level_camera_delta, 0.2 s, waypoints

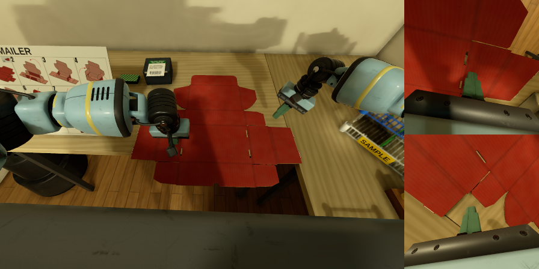R 289 494 431, -33 94 2, -80 -29 53, 0. L -94 499 315, 0 98 18, -100 0 3, 0. Base. Head 2 56. Camera 1333, 0 83 56, 100 0 0

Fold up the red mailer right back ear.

R507498506491521517501 L533501456499500500501 B500500500
